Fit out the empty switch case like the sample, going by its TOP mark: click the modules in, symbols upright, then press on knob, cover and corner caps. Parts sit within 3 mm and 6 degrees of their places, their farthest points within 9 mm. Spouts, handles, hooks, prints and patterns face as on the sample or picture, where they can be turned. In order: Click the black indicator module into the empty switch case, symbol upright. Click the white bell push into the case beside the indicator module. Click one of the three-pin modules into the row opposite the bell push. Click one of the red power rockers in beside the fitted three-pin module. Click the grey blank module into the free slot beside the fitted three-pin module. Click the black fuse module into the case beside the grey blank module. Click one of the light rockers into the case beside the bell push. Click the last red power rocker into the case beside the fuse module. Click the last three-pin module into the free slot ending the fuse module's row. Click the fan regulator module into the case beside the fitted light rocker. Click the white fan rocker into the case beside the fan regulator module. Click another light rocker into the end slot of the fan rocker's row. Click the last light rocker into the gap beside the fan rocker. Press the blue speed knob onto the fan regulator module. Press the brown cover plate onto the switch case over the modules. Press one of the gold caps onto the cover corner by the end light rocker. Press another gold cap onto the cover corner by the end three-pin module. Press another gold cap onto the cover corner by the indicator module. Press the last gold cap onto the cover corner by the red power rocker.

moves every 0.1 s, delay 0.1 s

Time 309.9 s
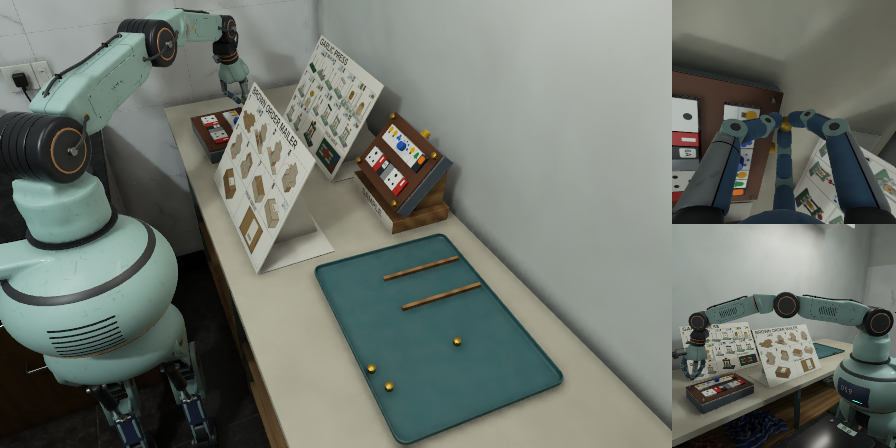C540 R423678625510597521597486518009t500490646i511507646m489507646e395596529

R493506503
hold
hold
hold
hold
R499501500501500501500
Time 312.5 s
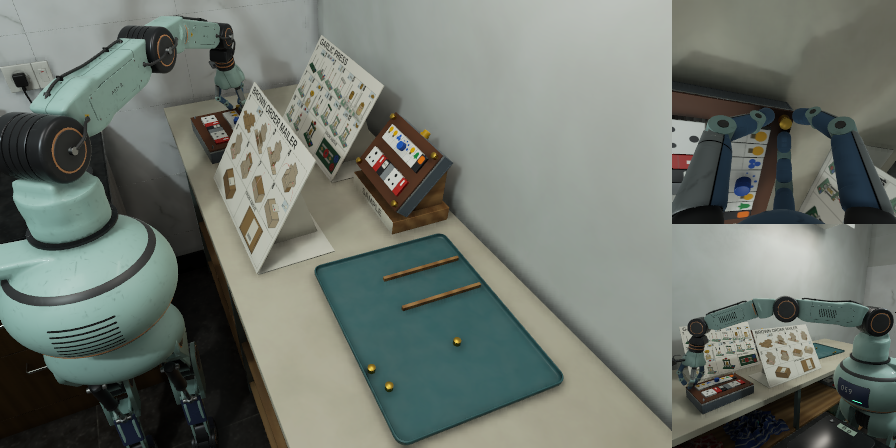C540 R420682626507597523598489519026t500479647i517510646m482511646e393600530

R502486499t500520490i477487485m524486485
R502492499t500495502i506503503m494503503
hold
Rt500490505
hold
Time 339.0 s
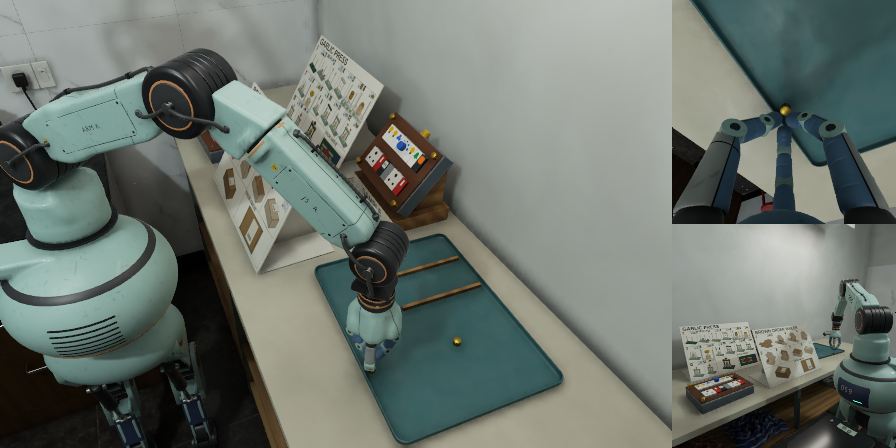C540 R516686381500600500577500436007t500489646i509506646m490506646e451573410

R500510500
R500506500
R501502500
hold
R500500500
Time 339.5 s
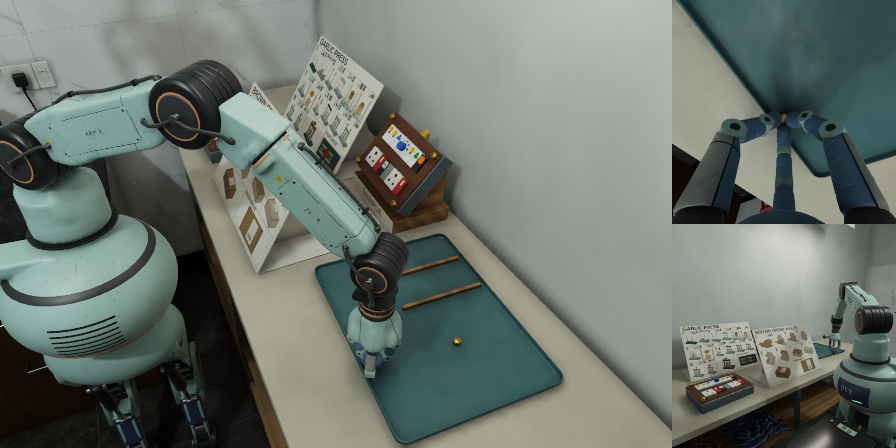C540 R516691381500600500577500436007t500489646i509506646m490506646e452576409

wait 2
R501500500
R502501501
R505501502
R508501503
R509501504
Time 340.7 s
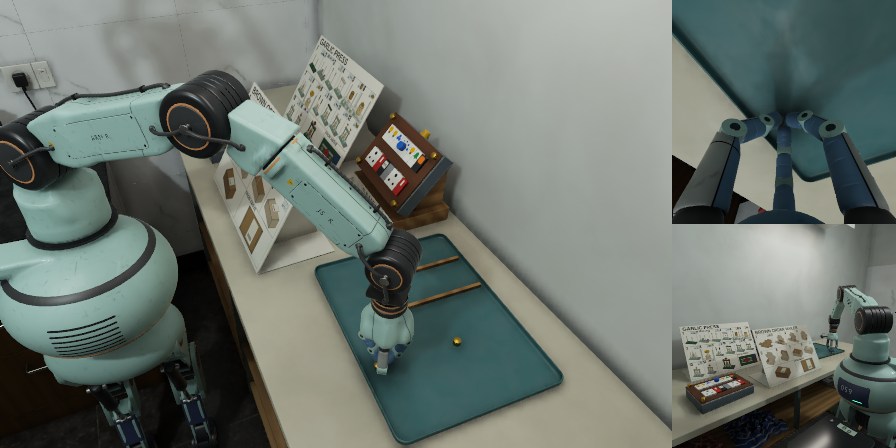C540 R522691383500600500577500436007t500489646i509506646m490506646e454580411

R500495501
R500491501t500493500i506503500m495503500
R498493500t500491500i508504500m493504500
R497498498t500495500i505503500m495502500
R498500498t500495500i506503500m494503500
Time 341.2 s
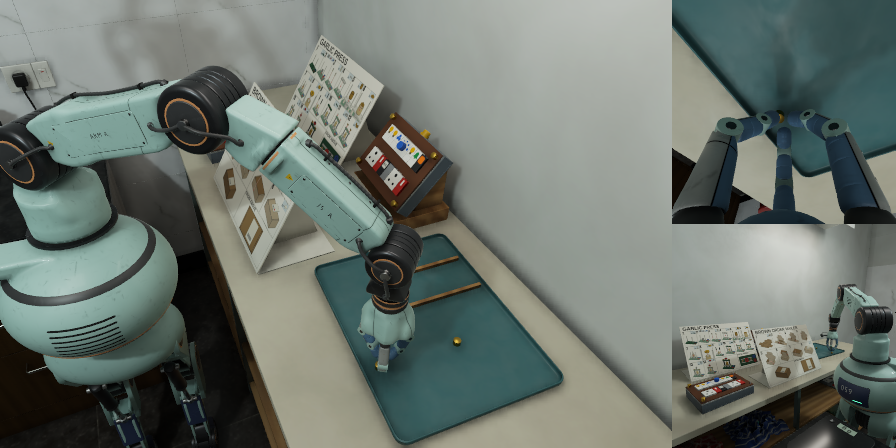C540 R522689383500600500577500436015t500483646i513508646m487508646e453578411

hold
Rt500497500
hold
hold
hold
R498502500
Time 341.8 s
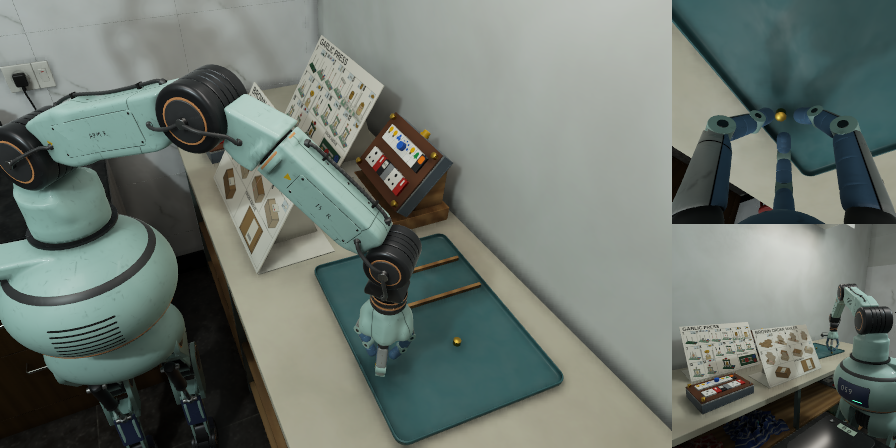C540 R521689382500600500577500436028t500478646i519511646m481511646e453578411

R497505500
R497508500
R498510500
R499509500
R499507500
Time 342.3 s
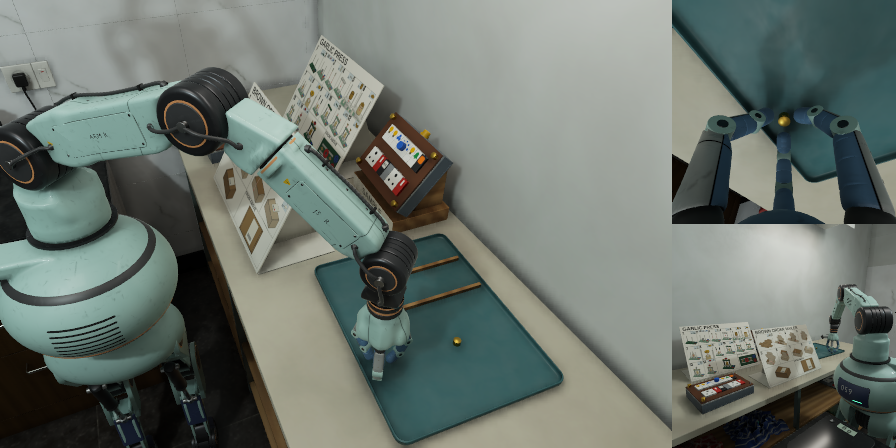C540 R520692382500600500577500436028t500478646i519511646m481511646e453579410

hold
R500501500
Rt500505500i496498500m503498500
hold
Rt500505500m503498500
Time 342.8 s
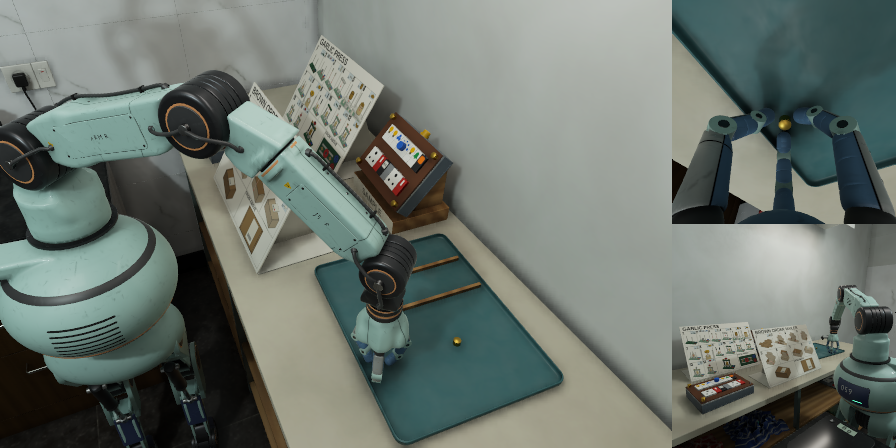C540 R520693382500600500577500436024t500481647i518510646m482510646e454580410

Rt500505500i496498500m504498500
Rt500505500i496498500
Rt500505500i496498500m504498500
Rt500505500i496498500m504498500
Rt500501500i500499500m500501500
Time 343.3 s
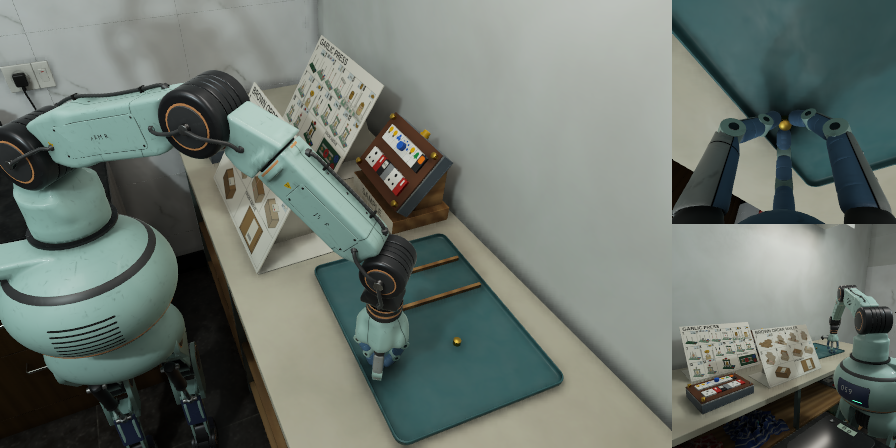C540 R520693382500600500577500436013t500488647i513508647m486508647e454580410

Rt500505497i493496496m506496496
Rt500510494i487492491m513492492
Rt500513492i482490488m517490489
Ri484491490m517491490
hold
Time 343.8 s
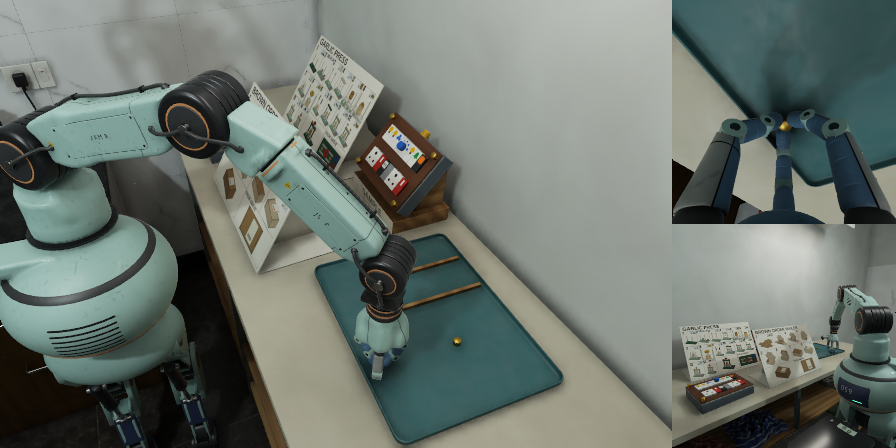C540 R520693382500600500577500436009t500490645i511506645m487507645e454580410

Rt500511494
hold
R500499500
R500491500
R501483502
R503476516
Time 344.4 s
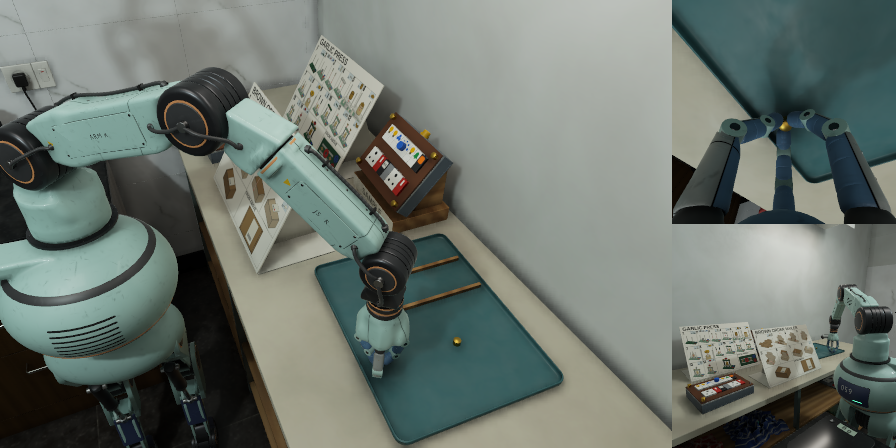C540 R520691382500600500577500436009t500490645i511507645m487507645e453579410

R506474534
R505478550
R502483560500501500500
R499487564
R497490564501501501500
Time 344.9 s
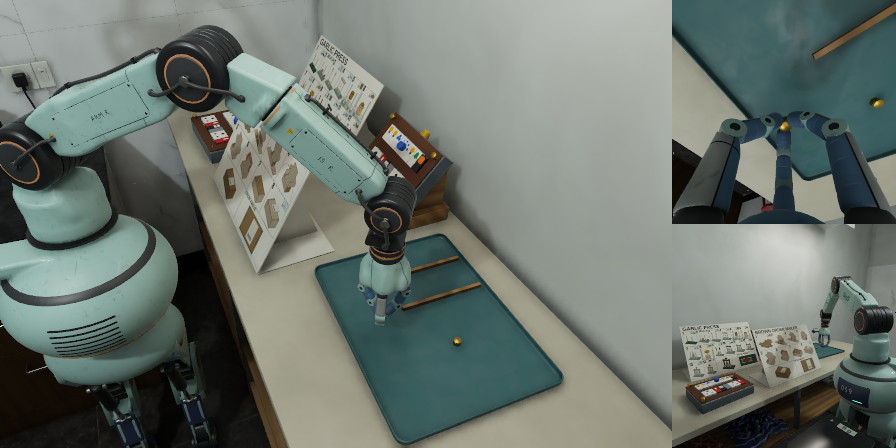C540 R522679406500600499576499435009t500490645i511507645m487507645e452568423

R495491564501502501500
R493492564
R491492564500501500500
R490492564500501500500
R489492563501502500500
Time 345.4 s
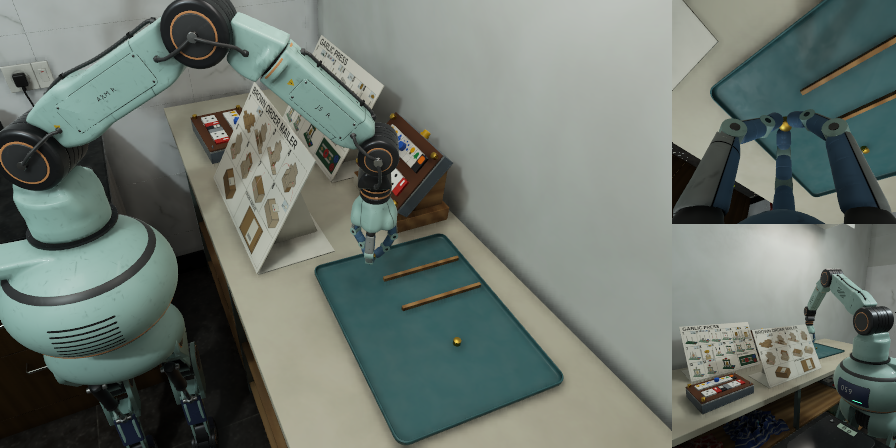C540 R519675441500600499575500433009t500490645i511507645m487507645e449560442

R488492562
R486493562501501500500
R486493563501501500500
R484493563501502501500
R483493563
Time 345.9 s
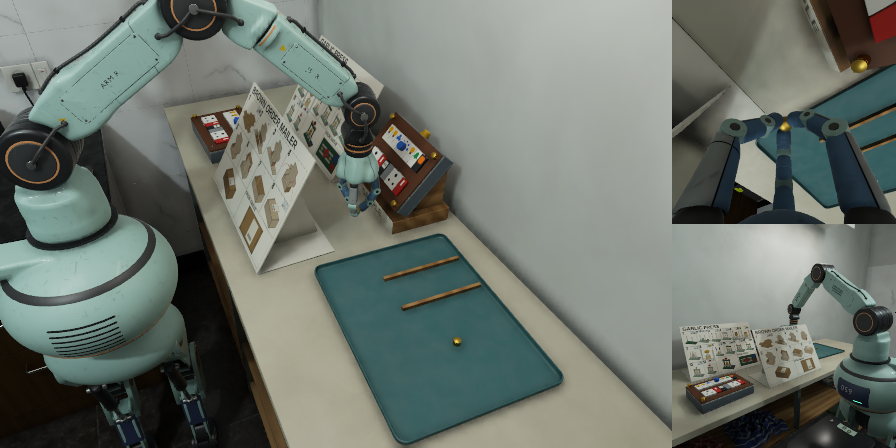C540 R512671475500600500573500431009t500490645i511507645m487507645e443556460

R483493561500501500500
R482493560500502500500
R480493560
R478494561501501500500i484492491m518492490
R477494560501501500500
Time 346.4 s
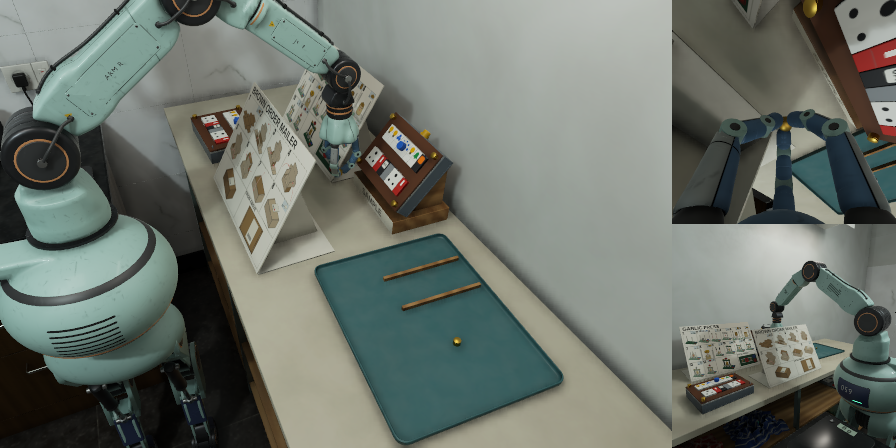C540 R502667509500600500571500429009t500490645i511507645m487507645e436555477

R476495560501502500500
R474495559
R473495558501501501500
R472496557500501501500
R470497557500501500500
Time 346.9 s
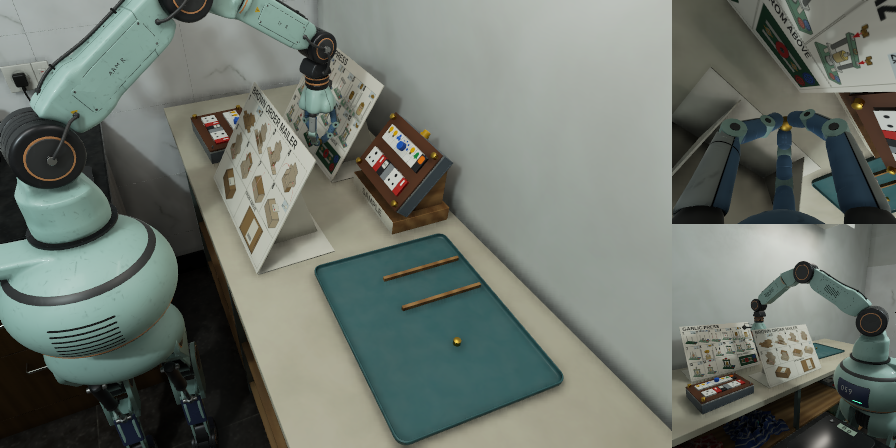C540 R488664541500600500569500427009t500490645i511507646m488508645e428559492

R467499555501501500500
R463501554501501500500
R460504550501501500500i483492490m517491490
R458507547501501500500
R453514539
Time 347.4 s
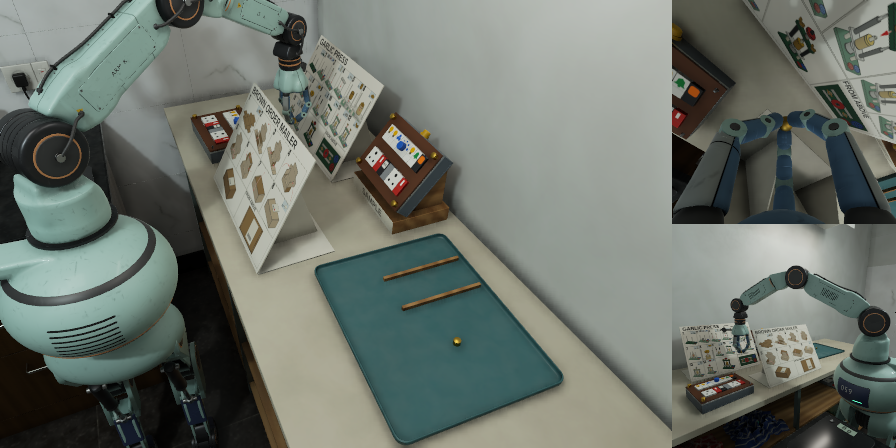C540 R469665571500600501567500426009t500490645i511507646m488508645e419566506

R451520530500501500500
R455525517
R462526505
R474521498
R484514496
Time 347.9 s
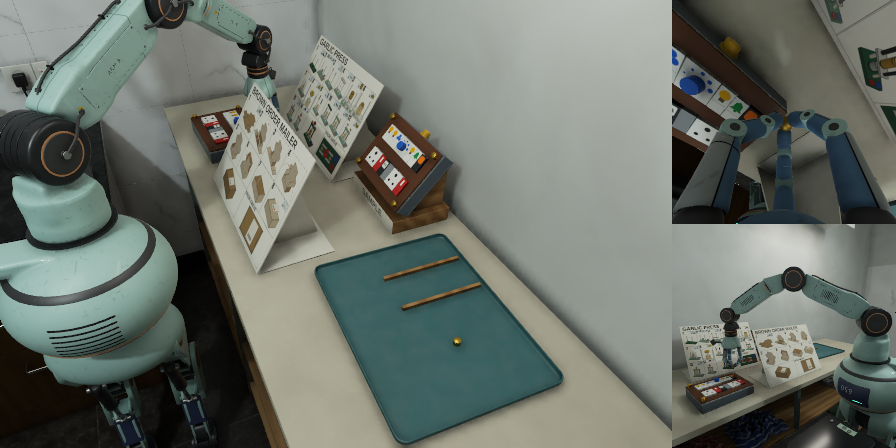C540 R446677582500600500566500425009t500490645i511507646m488507645e408570515

R493508497
hold
hold
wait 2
R500501500
R500503501499500499500
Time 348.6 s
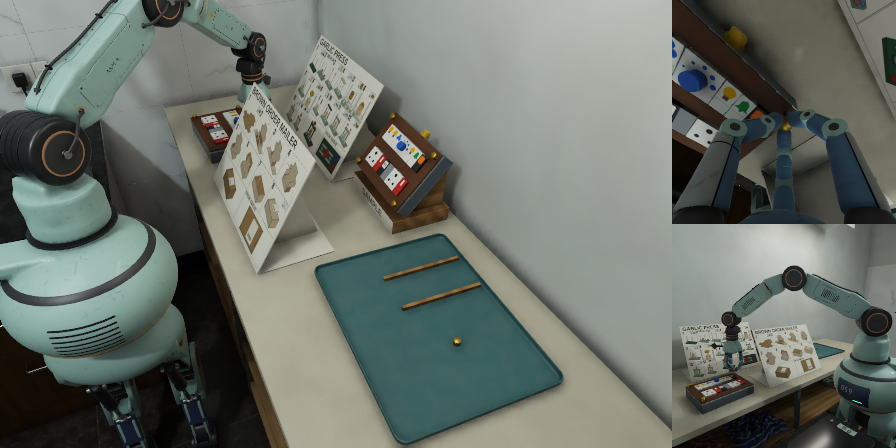C540 R443679581500600501566500425009t500490645i511507646m488507645e407569516

R500505501498501498500
R500507501498501498500
R500506501
R500505501
hold
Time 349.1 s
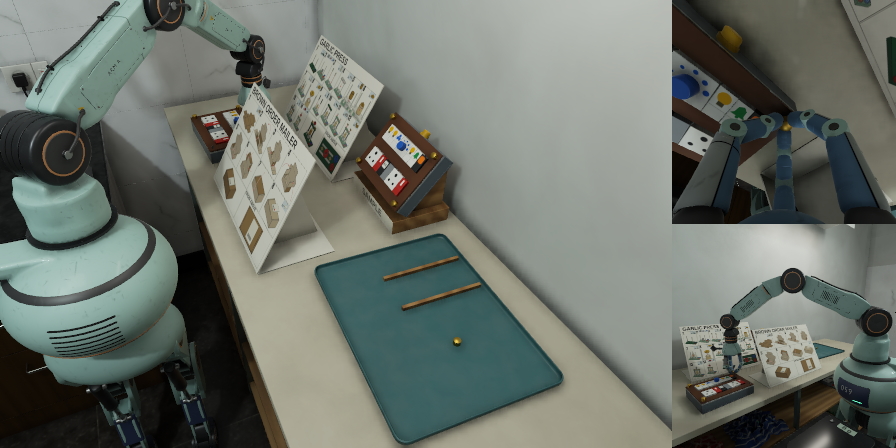C540 R443682581502600498566497425009t500490645i511507646m488507645e406572517

hold
Rt500510495i482493490
hold
Rt500507497i487494493m514494493
Rt500503499i496498498m505498498
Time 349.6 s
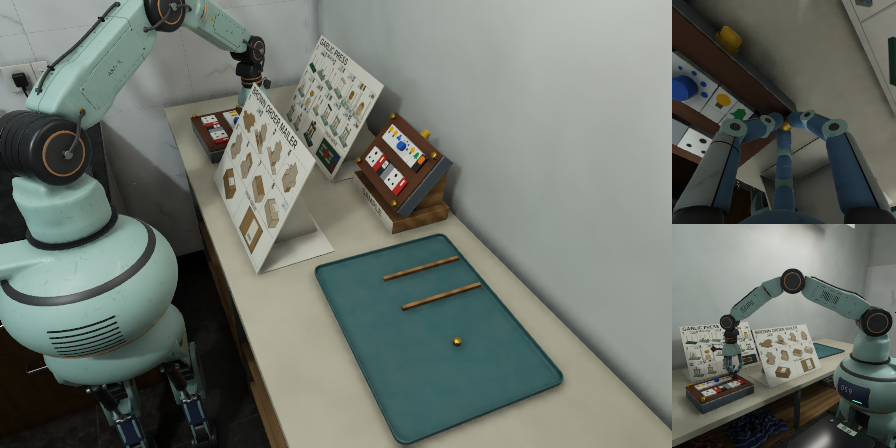C540 R443683581502600498566497425009t500490645i511508646m487507645e406572517

Rt500499500i501500500m499501500
Rt500497500i503501500m497502500
Rt500496500i503502500m497502500
hold
Rt500496500m499500500
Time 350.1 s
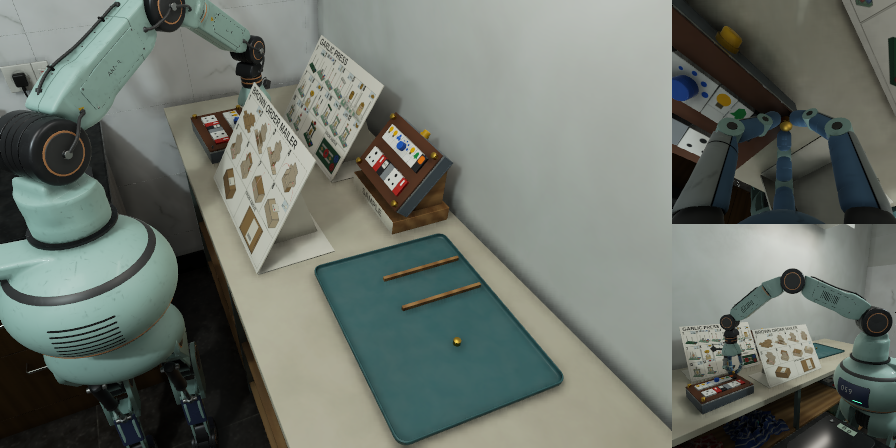C540 R443683581502600498566497425016t500486646i514509646m484509646e406572517

Rt500496500i502500500
Rt500496500
R500494500
R500489499
R500488498501500501500m500500501
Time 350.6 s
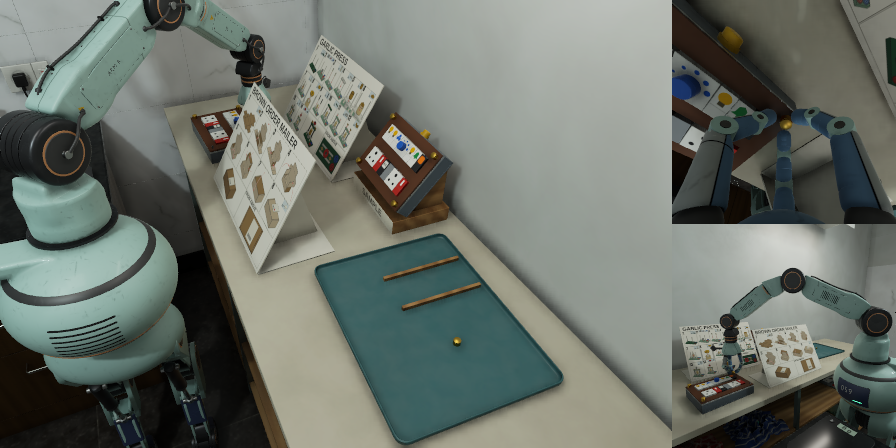C540 R443681581502600498566497425021t500481646i516509646m484509646e406572517

R501491497502500503500i501501501
hold
R501499499
hold
Rt500504501i495497500m505497500
hold
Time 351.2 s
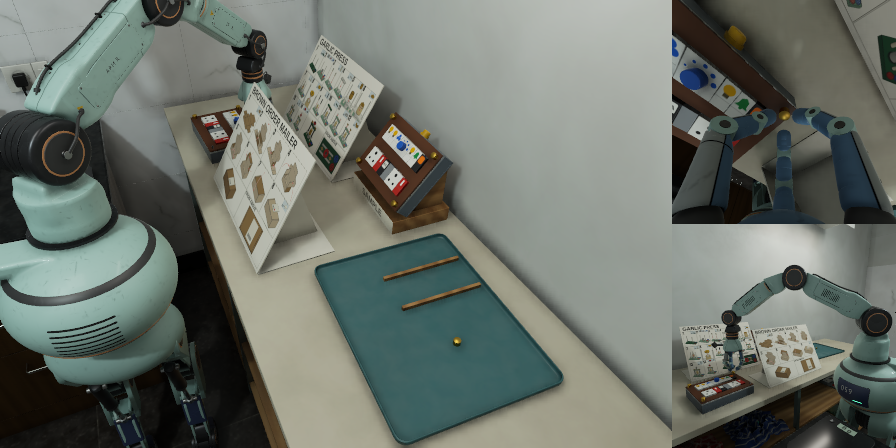C540 R443678580500600500566500425022t500481646i517510647m484509647e407569515

Rt500504500m505497499
Rt500506500i495497500m506497500
Ri495497500m505497500
Rt500505500i495497500m505497500
Rt500505500i494497500m505497500
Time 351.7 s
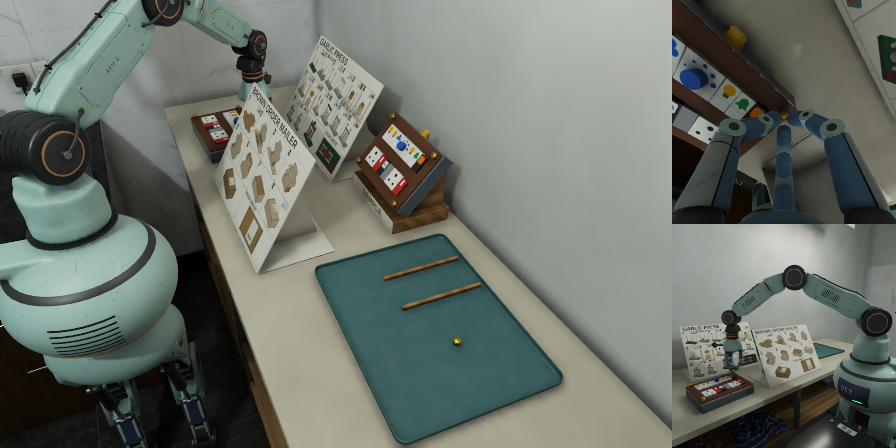C540 R443678580500600500566500425007t500488647i510506647m491505647e407569515

Rt500505500i495497500m505497500
Ri497498499m502499499
Rt500505498i493496496m507496496
Rt500506497i492495496m508496496
hold
Ri493496496
R500502500
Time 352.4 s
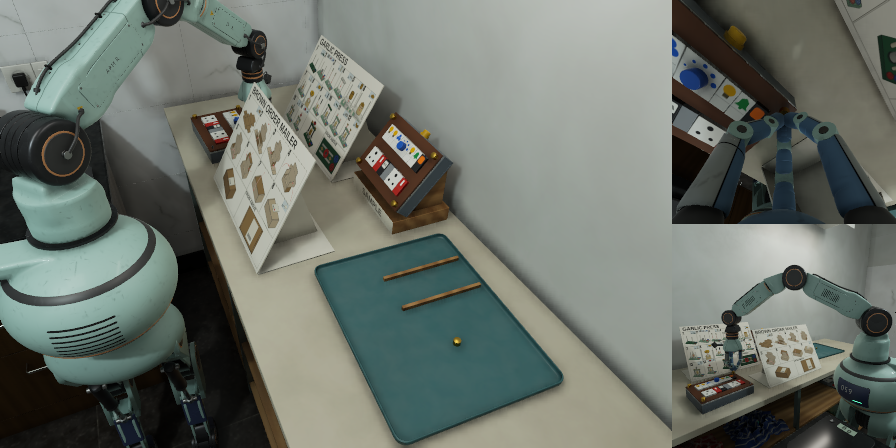C540 R443678580500600500566500425000t500493647i506504648m494504648e407569515

R500506500i493496496m507496496
R500507500
R500506500
R499507500
R499511500t500505497m507496496
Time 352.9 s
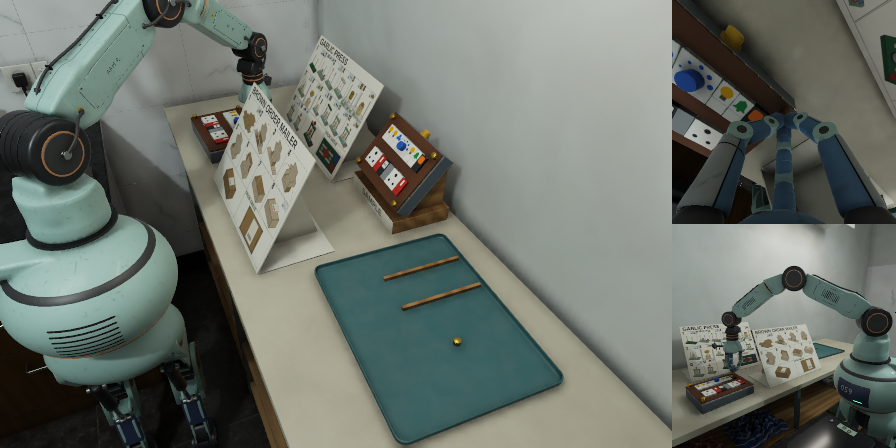C540 R443679580500600500566500425000t500493647i506504648m494503648e407570516

R499514500i494496496
R499517500
R499518501t500505498
R498518501t500507496i490495495m510495495
Rt500508497i490495496
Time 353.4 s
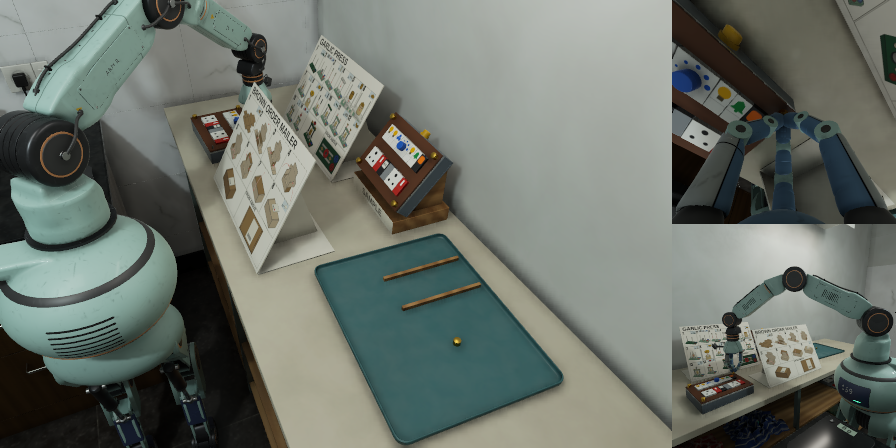C540 R444680580501600501566500425000t500492647i507503646m493503647e407570516

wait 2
R498510501m511495495
R500503502
R511493504t500507496
R525484506
R542483499t500502497i496498496m505497496
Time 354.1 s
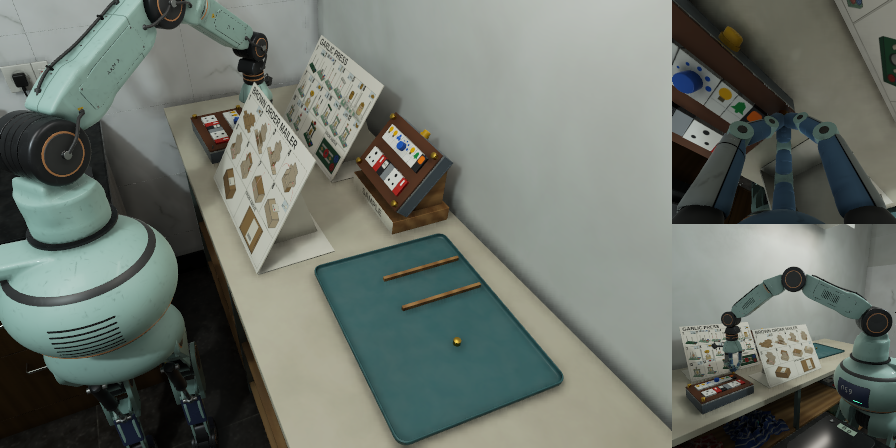C540 R445679581500600500566500425000t500493647i506504648m494503648e408571516

R552490488500501500500t500492499i505503498m494503498
R553495474t500486499i512507499m488507499
R548497463500501500500t500487500i512507500m488508500
R542497454m491506501
R536499449500501500500
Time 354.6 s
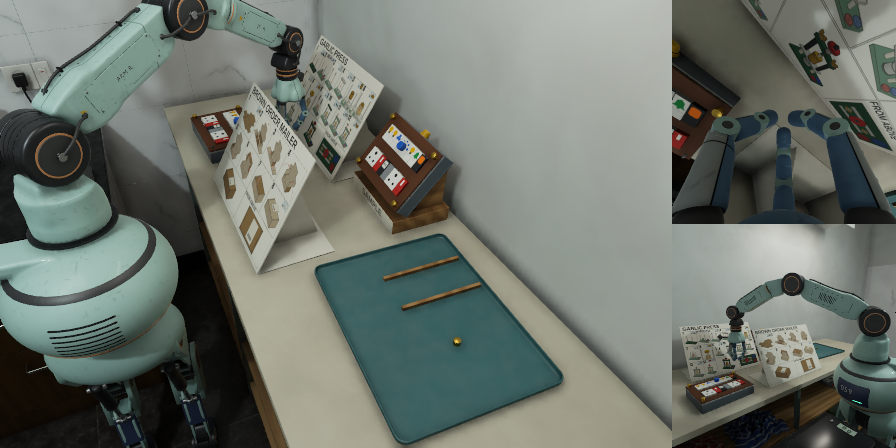C540 R470673571499600500565500424019t500481646i515508646m486508646e421573510

R531499446
R527500445500501500500
R525500443
R522500444499501499500
R518500450
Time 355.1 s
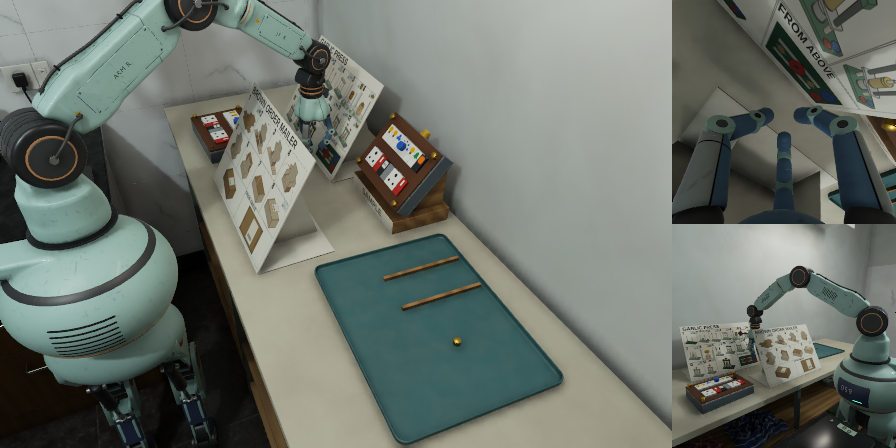C540 R487673542499600501564501423027t500478646i519511646m481511647e429563495

R513500459
R509500471
R506500481
R503500491
R501500498
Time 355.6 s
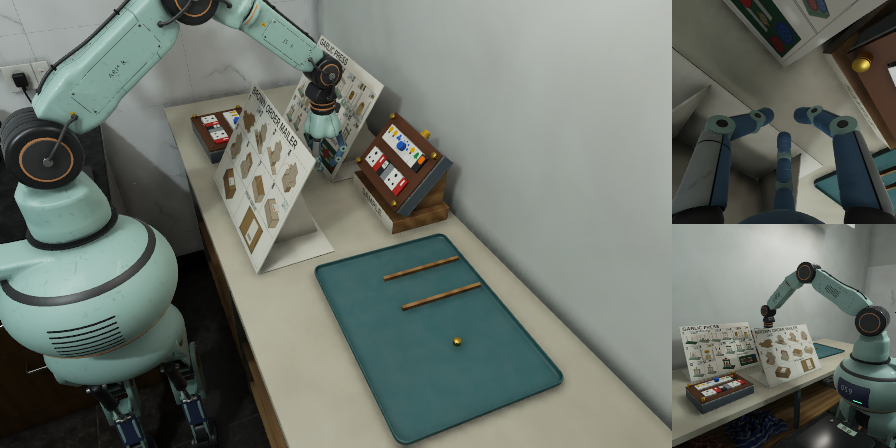C540 R493673522500600500563500422028t500478646i519511646m481511647e433558486

hold
hold
B499500500
B491499500
B477497500
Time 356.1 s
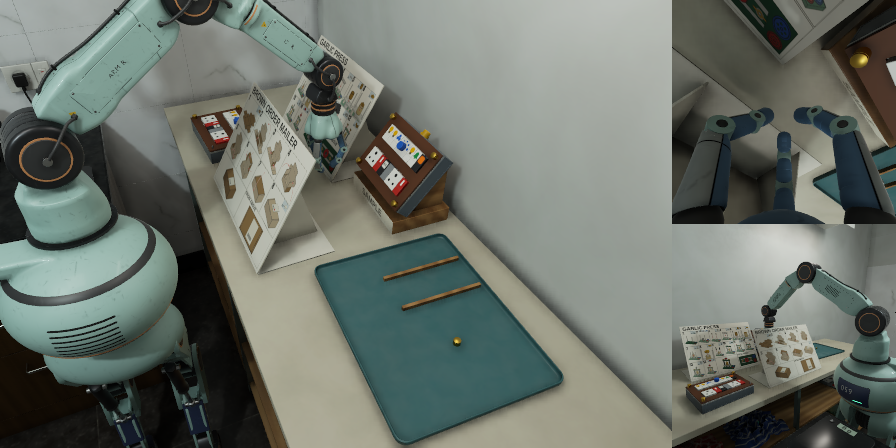C540 R494673521500600500563500422028t500478646i519511646m481511647e433558486

B462496499
B451495499
B446494499
B447494499
B454495499
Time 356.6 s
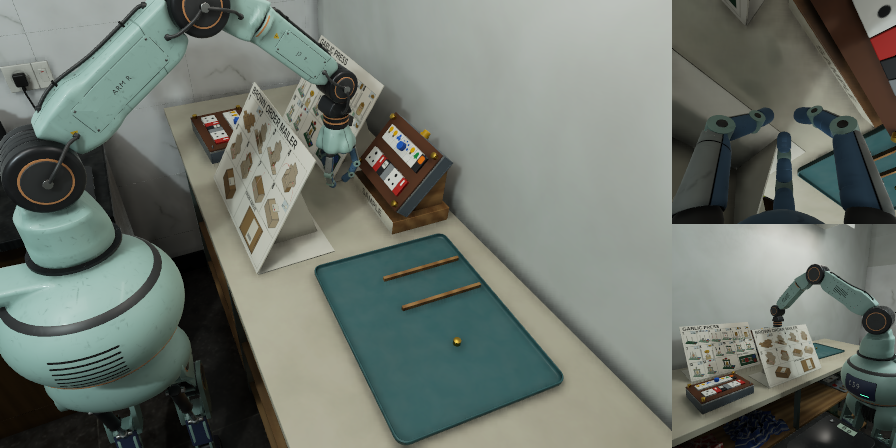C540 R503673502500600500563500422028t500478646i519511646m481511647e441558467

B466496500
B481498500
hold
hold
hold
